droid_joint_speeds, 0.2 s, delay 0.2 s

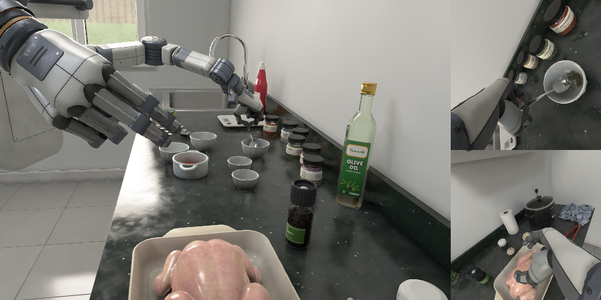R joints 109 73 -87 100 73 -58 92, 556 -290 285, 50 56 -66, 74 -68 -1, 59, tips 14 10 124, 24 83 126, 7 83 125, -10 40 66, -21 39 59. L joints 104 62 -113 83 -126 72 -131, 514 453 76, -18 36 -92, -89 -45 0, 0, tips 17 -38 107, 19 -56 107, 6 -44 67, -10 -42 59, -22 -41 54. Torso joints 568. Camera 731 -617 388, -25 91 -35, 96 27 3

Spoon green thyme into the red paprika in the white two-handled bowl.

[0.00, 0.00, 0.00, -0.01, 0.00, 0.00, 0.00, 0.39, 0.000, 0.000, 0.000, 0.000, 0.000, 0.000, 0.000, 0.000, 0.000, 0.000, 0.000, 0.000, 0.000, 0.000, 0.000, -0.07, -0.07, 0.00, -0.04, -0.03, -0.01, 0.07, 1.00, 0.000, 0.000, 0.000, 0.000, 0.000, 0.000, 0.000, 0.000, 0.000, 0.000, 0.000, 0.000, 0.000, 0.000, 0.000, 0.000]
